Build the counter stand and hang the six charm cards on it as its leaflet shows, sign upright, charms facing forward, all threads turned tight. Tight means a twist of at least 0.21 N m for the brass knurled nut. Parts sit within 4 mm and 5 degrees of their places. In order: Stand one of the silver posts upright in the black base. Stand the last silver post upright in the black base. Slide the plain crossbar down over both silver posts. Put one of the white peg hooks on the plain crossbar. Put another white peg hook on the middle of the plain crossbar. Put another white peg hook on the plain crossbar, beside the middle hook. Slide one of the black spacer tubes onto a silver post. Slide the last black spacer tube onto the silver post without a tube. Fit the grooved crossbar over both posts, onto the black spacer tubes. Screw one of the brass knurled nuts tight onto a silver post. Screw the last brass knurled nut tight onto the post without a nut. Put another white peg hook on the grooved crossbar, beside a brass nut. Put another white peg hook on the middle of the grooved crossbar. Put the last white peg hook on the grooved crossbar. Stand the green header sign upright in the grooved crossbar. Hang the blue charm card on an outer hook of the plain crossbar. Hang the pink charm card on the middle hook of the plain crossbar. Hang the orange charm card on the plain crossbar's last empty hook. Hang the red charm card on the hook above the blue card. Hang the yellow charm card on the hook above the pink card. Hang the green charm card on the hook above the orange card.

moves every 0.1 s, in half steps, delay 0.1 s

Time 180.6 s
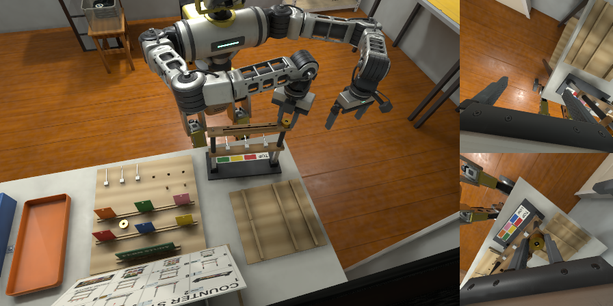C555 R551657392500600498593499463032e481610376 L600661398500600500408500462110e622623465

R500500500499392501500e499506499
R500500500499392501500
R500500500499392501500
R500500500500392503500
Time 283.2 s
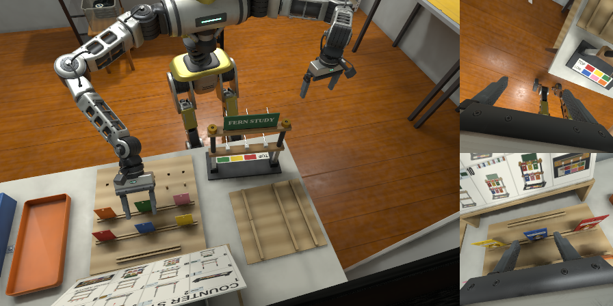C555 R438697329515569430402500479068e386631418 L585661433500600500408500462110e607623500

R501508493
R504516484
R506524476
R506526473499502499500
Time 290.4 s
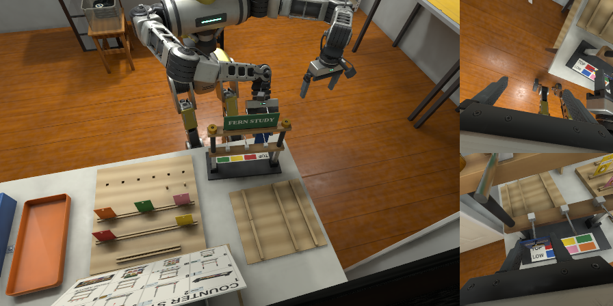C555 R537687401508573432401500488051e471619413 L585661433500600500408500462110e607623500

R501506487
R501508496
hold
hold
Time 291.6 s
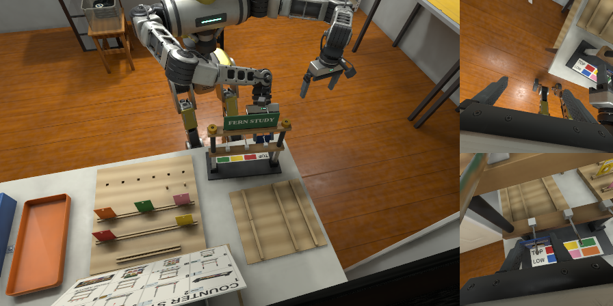C555 R538688398508573433401500488056e470621413 L585661433500600500408500462110e607623500

hold
hold
hold
R499490510e503484503
R498478520e503482503
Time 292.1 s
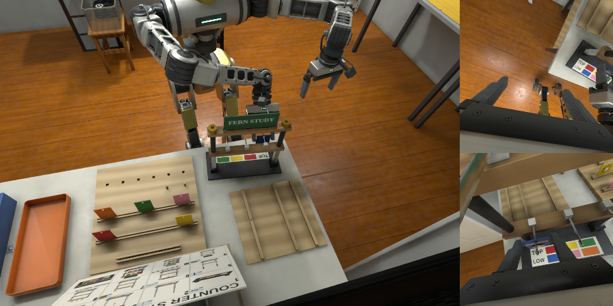C555 R538688398508573433401500488058e470621413 L585661433500600500408500462110e607623500

R496468529e503482503
R493466534e500478503
R485468537
R472474539500498500510
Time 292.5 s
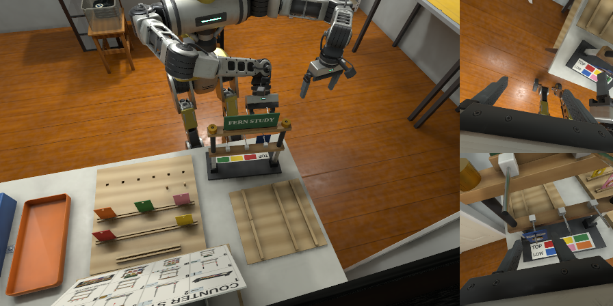C555 R536681405508573433401500488058e471616413 L585661433500600500408500462110e607622500

R449490532497498500500
R427508523497498500500
R411524508e448496474
R401532496500498500500e438498473
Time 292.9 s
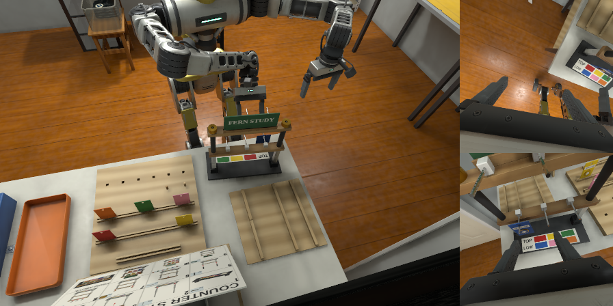C555 R524681411510572432401500486068e466614411 L585661433500600500408500462110e607623500

R400534485497498500500
R401536477497498500500
R404534469500498500500
R405532462500498500500e409498484
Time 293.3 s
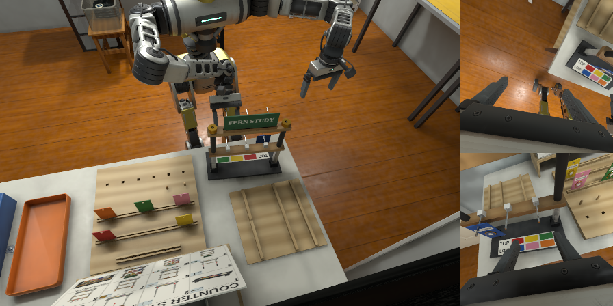C555 R503688408511571431401500484068e450614405 L585661433500600500408500462110e607622500

R409530454499498501500e400508490
R413528447499498501500e374534496
R417526437e357548508
R420522430499498499500e355550525
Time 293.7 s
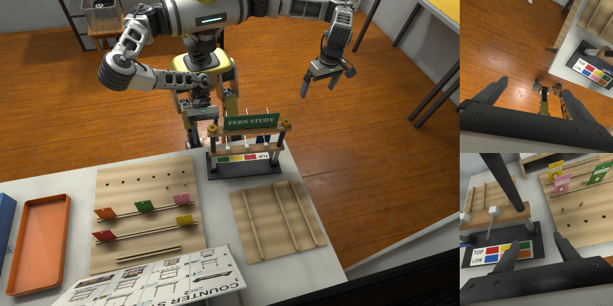C555 R483694397512571431402500483068e427618403 L585661433500600500408500462110e607623500

R430516422497498500500e369542537 Le501500501
R438512414497498500500e394526541
R449506405497498500500
R459502400
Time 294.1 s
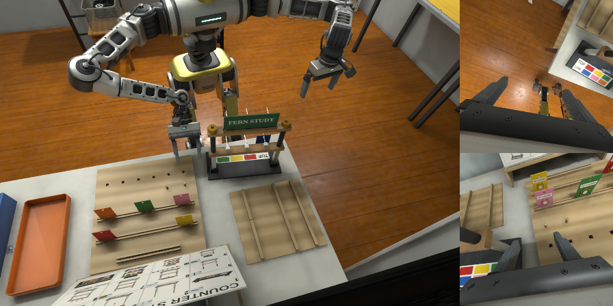C555 R469698380514570430402500481068e400626410 L585661433500600500408500462110e607622500

R476496399497498500500
R490494401e503488497
R499494424e514488491
R505496450500498500500e515492492
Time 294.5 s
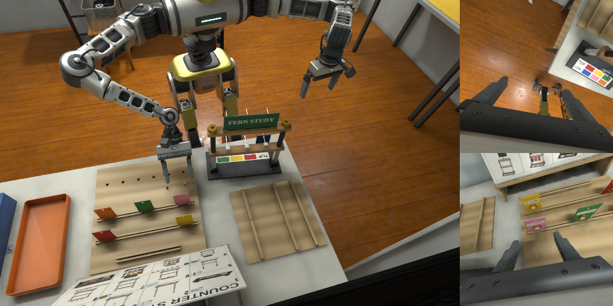C555 R464697358514569429402500480068e395624412 L585661433500600500408500462110e607622500

R505498477
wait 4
R500500500
hold
hold
R502508491
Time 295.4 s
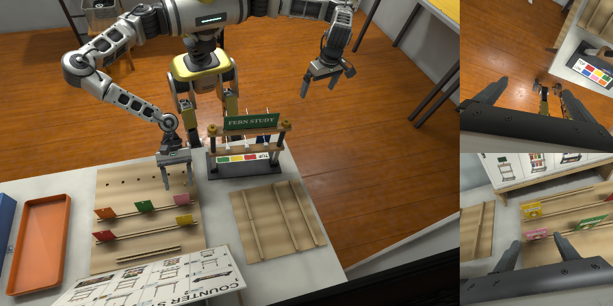C555 R465697354515569430402500479068e396623411 L585661433500600500408500462110e607623500

R504516484
R505524477499500499500
R506526473
R506524476
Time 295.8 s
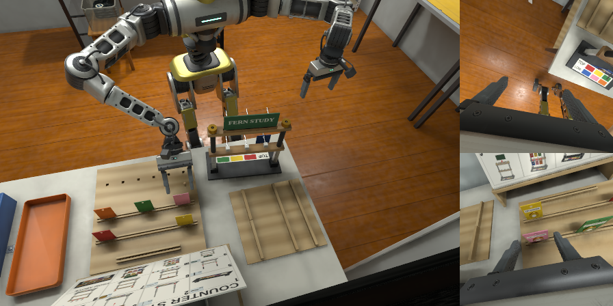C555 R465700351515569429402500479068e399625410 L585661433500600500408500462110e607623500

R505518480
R502510489
hold
hold
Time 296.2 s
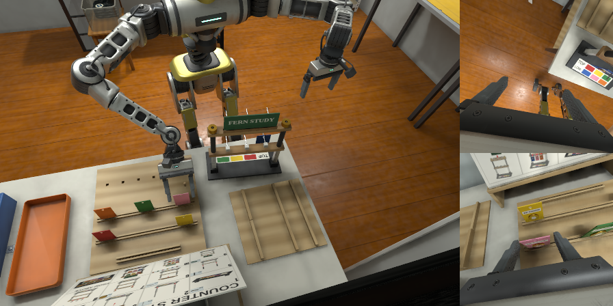C555 R466704347515569429402500479068e402627409 L585661433500600500408500462110e607623500

R499500501500502500479
hold
R501500501500500500500
hold
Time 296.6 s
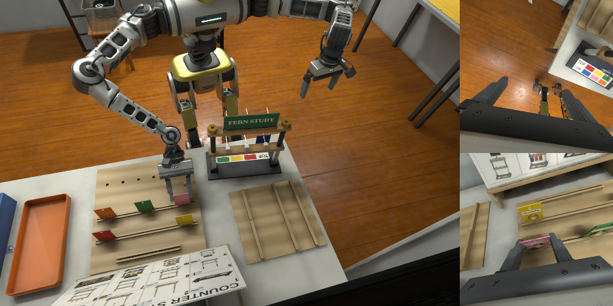C555 R466704347515569429402500479051e402627409 L585661433500600500408500462110e607623500

R500500500500500500494
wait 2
R500486500
R500472500
R502462507e490474502
R501462520
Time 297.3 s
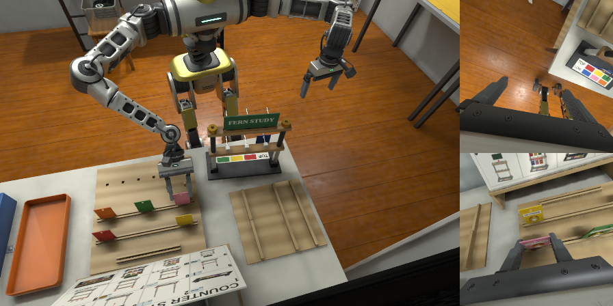C555 R466701347515569429402500480051e401626409 L585661433500600500408500462110e607623500

R501462547501502501500
R500468574503504500500
R503480592e482494511
R506492600501504501500e494498503
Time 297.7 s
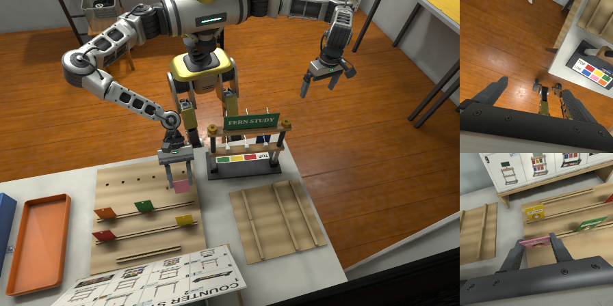C555 R467693356514569429402500481051e397622411 L585661433500600500408500462110e607623500

R514504603504504501500e511504494
R524512601503504500500
R537518596503504500500
R551518587503504500500
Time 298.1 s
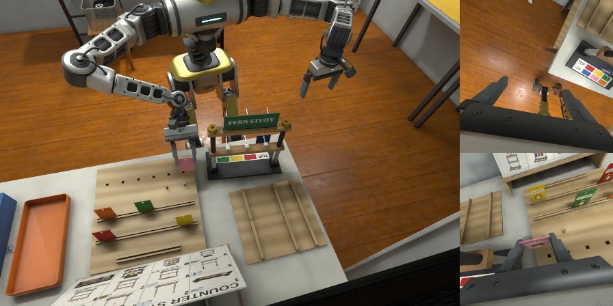C555 R469693378512571430401500483051e398623410 L585661433500600500408500462110e607623500

R564514578e598522467
R575508569503502503500
R585500559503502503500
R590496553503502500500
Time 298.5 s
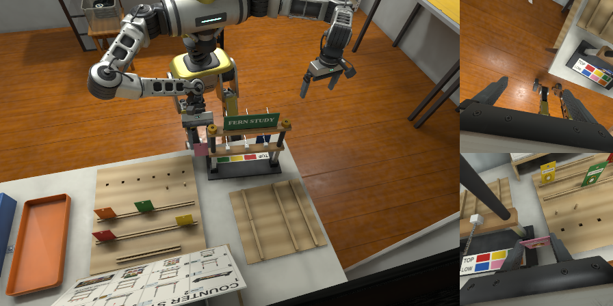C555 R483696395510572431401500486051e418628404 L585661433500600500408500462110e607623500

R593488544501502499500e610514501
R594482540501502499500
R594476534
R588474529
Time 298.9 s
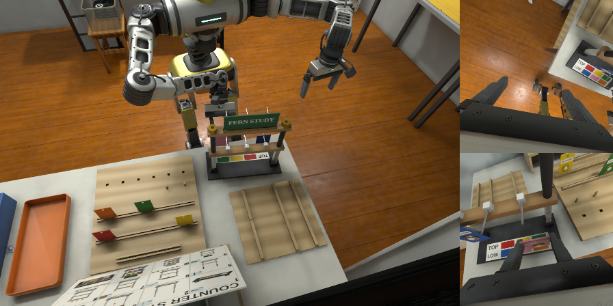C555 R502694405509573432401500488051e441632403 L585661433500600500408500462110e607622500

R567478515e566490517
R544484508e537490510
R521492500
R506498500
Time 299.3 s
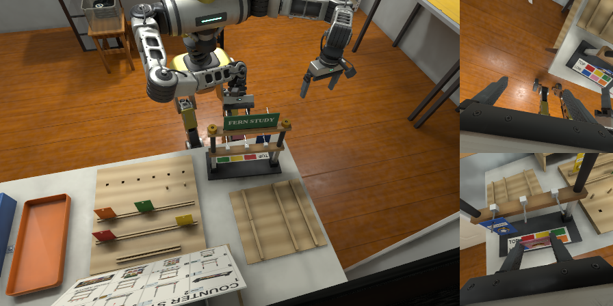C555 R517689410509573432401500488051e455632406 L585661433500600500408500462110e607622500

R500500500500500500500
hold
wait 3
R504494493
R506488484
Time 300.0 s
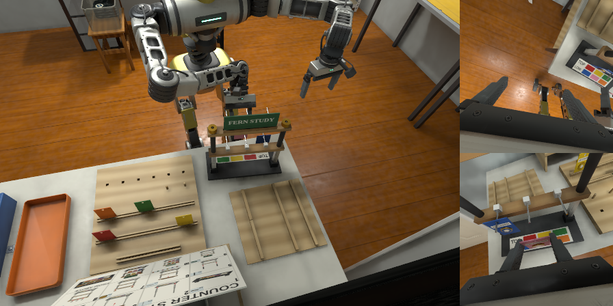C555 R518689410509573432401500488051e456632407 L585661433500600500408500462110e607622500

R506486478
R506490476
R506496473
R504502471
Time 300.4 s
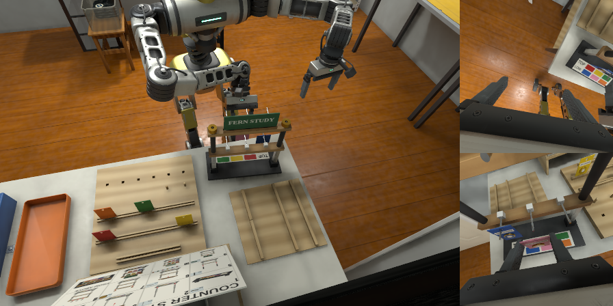C555 R519686405508573432401500488051e455631406 L585661433500600500408500462110e607622500

R503504470
R503504473
R505504474
R503504476e494492497
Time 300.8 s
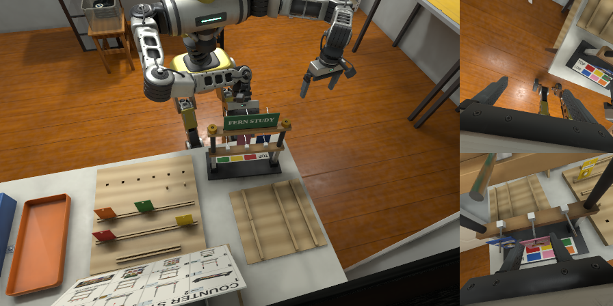C555 R520687399508573432401500488051e453630405 L585661433500600500408500462110e607622500

R501506484
R501506496
hold
hold
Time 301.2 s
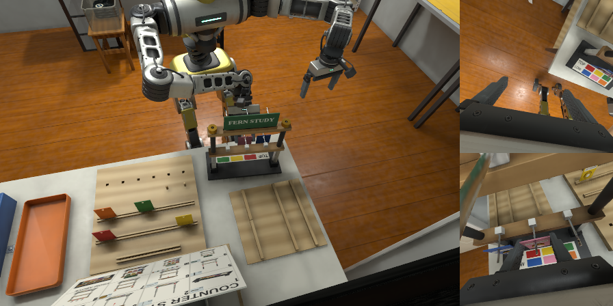C555 R521688396509573432401500488051e452630405 L585661433500600500408500462110e607622500

hold
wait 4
R500500500501500501510
R500500500501500501507
R500500500500500500500
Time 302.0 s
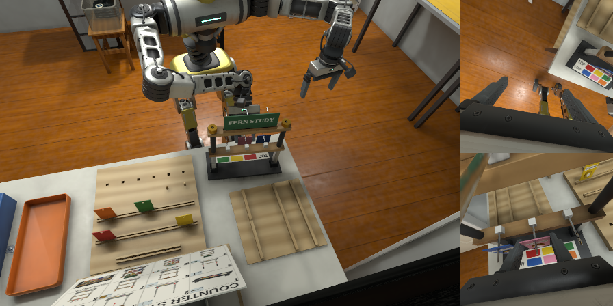C555 R521688396508573432401500488061e452630405 L585661433500600500408500462110e607622500

hold
hold
hold
R499490510
R497478521
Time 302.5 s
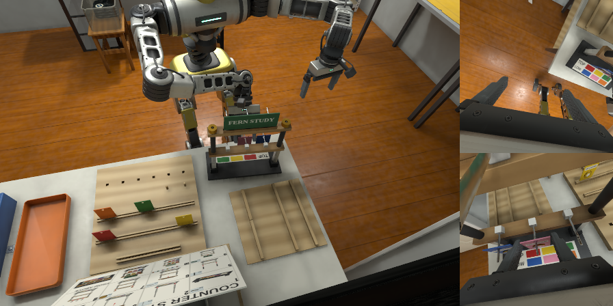C555 R521688396508573432401500488058e452630405 L585661433500600500408500462110e607622500

R496466531
R492464539
R482472543
R469486542500500500510
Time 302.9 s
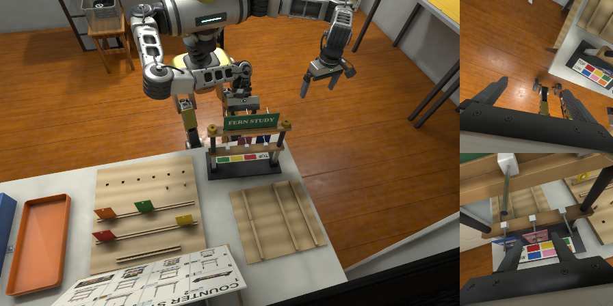C555 R520682402508573432401500488058e453628405 L585661433500600500408500462110e607622500

R446508529e476500494
R426526513497498500500
R412536493
R404542474499498501500
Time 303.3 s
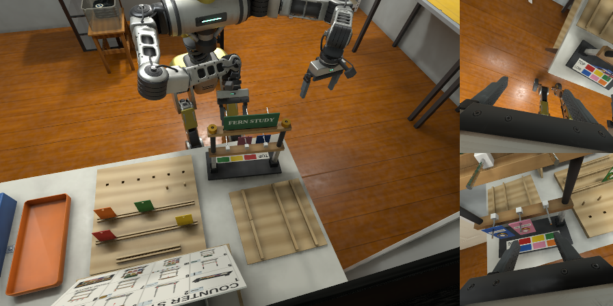C555 R509683409509572432401500487068e447628404 L585661433500600500408500462110e607623500

R403540460500498500500e389502494
R405536453500498500500e383490501
R404528448497498500500e380488512
R406524443497498500500e378488524
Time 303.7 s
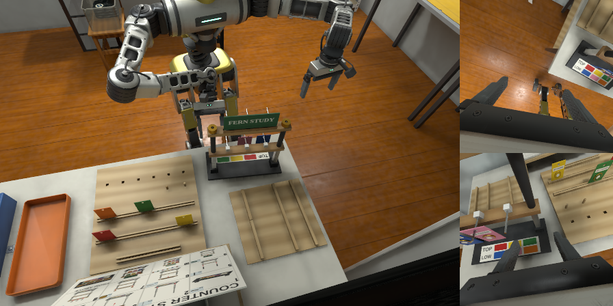C555 R488691401510572431401500485068e425629403 L585661433500600500408500462110e607623500

R407522439e381486535
R407520439500498500500e380488548
R408514437e381502562
R407512436499498501500
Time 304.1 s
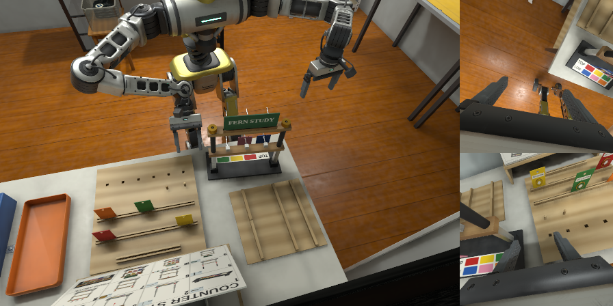C555 R468696389512571431401500484068e398626410 L585661433500600500408500462110e607622500

R406510433
R409508433499498499500
R409504433
R409502433
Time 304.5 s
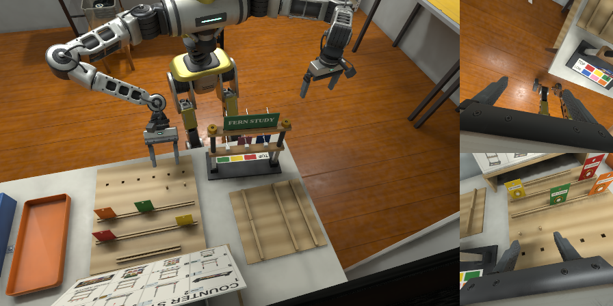C555 R448698375513571430402500482068e378626425 L585661433500600500408500462110e607623500

R409500433497500500500
R409498433497498500500
R409496433
R411494432
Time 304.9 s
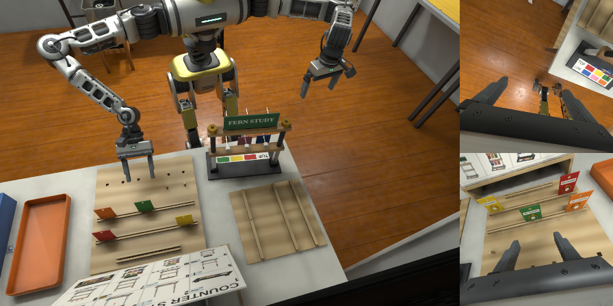C555 R428699360514570430402500481068e369626436 L585661433500600500408500462110e607623500

R411492432499498501500
R415492436
R435494449
R459496465499498499500
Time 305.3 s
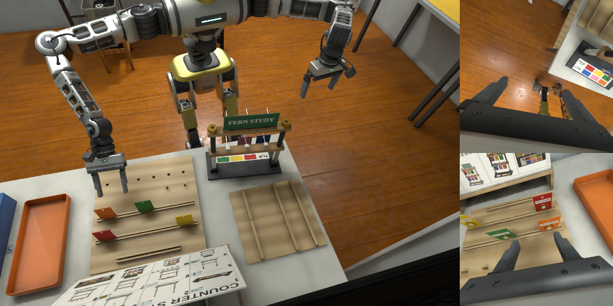C555 R409697346514570430402500480068e367626439 L585661433500600500408500462110e607623500

R481498482
hold
hold
hold
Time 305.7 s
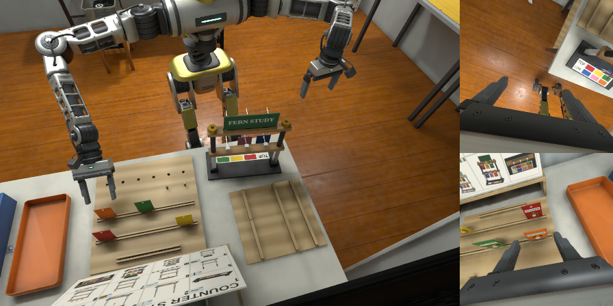C555 R404697341516569429402500479068e368626438 L585661433500600500408500462110e607623500

hold
hold
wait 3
R501502501
hold
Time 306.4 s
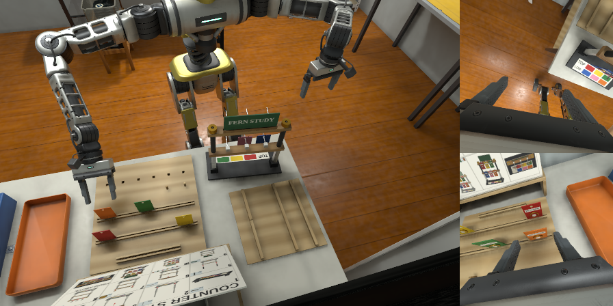C555 R404697341515569429402500479068e368626438 L585661433500600500408500462110e607623500

R500502500
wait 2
R501508493
R504516484
R506524476
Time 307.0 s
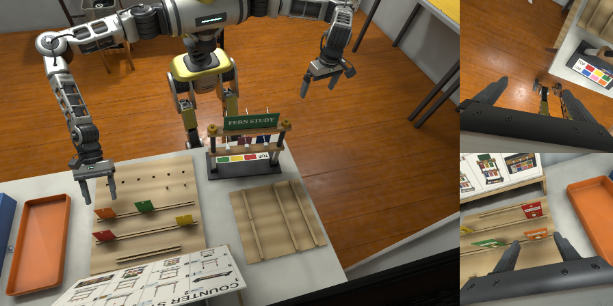C555 R404698341515569429402500479068e369626437 L585661433500600500408500462110e607623500

R506526473
R505524474
R505518480
R502510489
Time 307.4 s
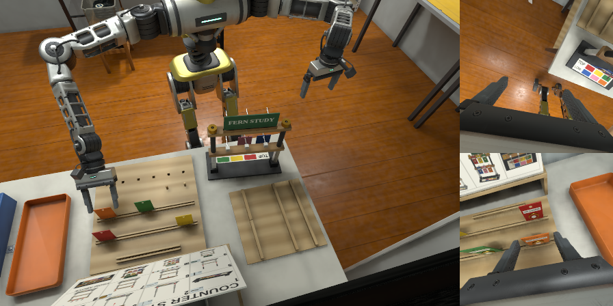C555 R405703335515569429402500479068e373627431 L585661433500600500408500462110e607623500

hold
hold
R501500501499500501479
R500500500
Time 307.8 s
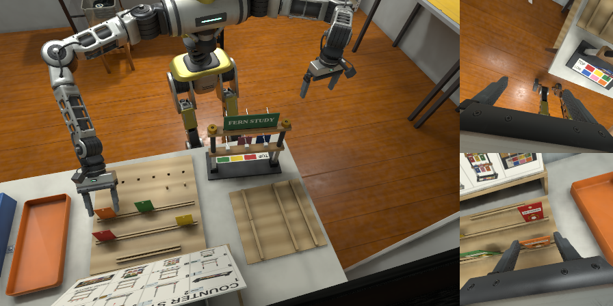C555 R405704334515569429402500479068e374627429 L585661433500600500408500462110e607623500

hold
hold
hold
R500500500500500500494
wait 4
R499498499
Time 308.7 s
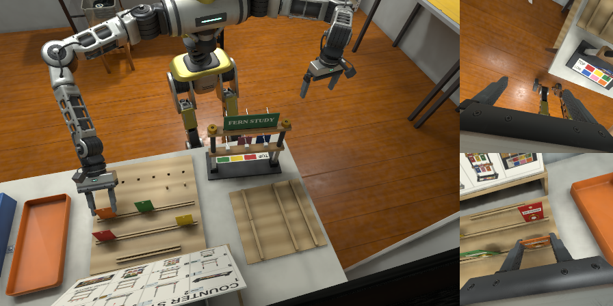C555 R405704334515569429402500479051e374627429 L585661433500600500408500462110e607623500

hold
hold
hold
R500486500
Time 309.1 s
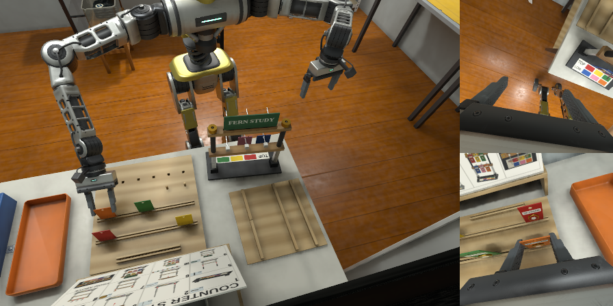C555 R405704334515569429402500479051e374627429 L585661433500600500408500462110e607623500

R501472501
R509470508
R523476516
R547480535
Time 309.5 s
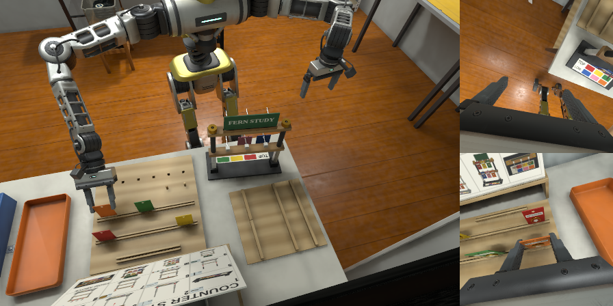C555 R407699335515569429402500479051e373626431 L585661433500600500408500462110e607623500

R567482551
R579484562
R584488566
R585490567
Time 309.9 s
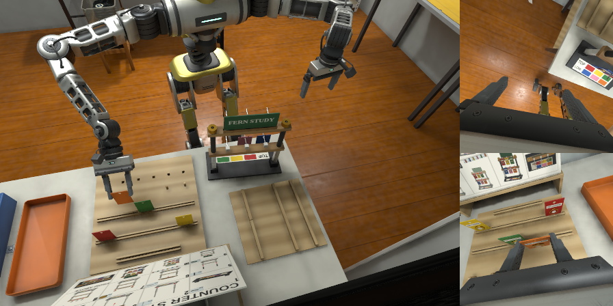C555 R421695346515569429402499479051e370626434 L585661433500600500408500462110e607623500

R584492569
R582494567e516498477
R581498569503502500500
R578498572504504501500
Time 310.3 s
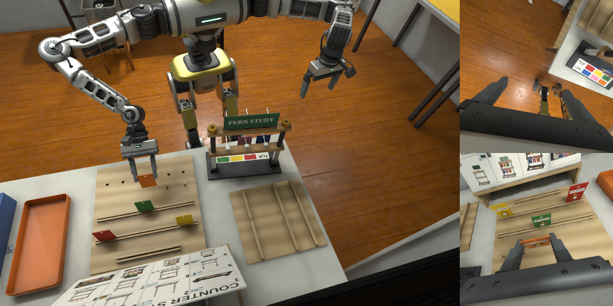C555 R439693361515569429402500479051e372627432 L585661433500600500408500462110e607623500

R577502576506506500500
R578504574506508500500
R577506573507510501500e571512437
R578502572504508501500e581508436
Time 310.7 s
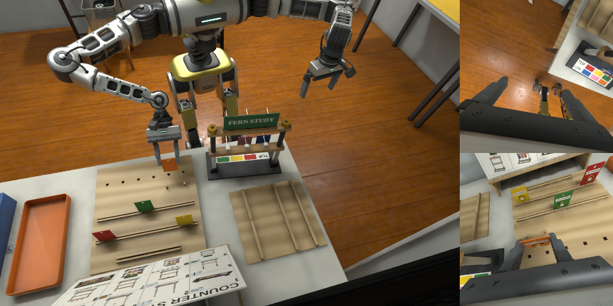C555 R456694377511571431401500484051e381629423 L585661433500600500408500462110e607623500

R581498569504506501500
R582498567
R586494563
R589490560e617522464
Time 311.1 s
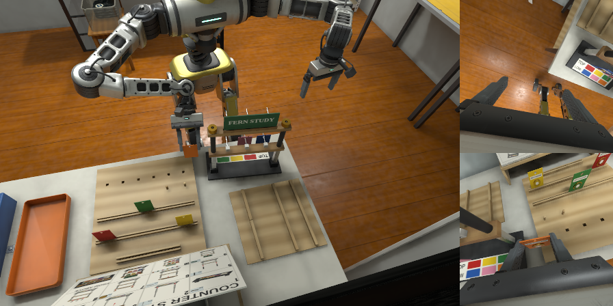C555 R473693392508573432401500488051e400632410 L585661433500600500408500462110e607623500

R590486556e621514472
R590484553e618514484
R586484549e609516494
R567486534e584508501
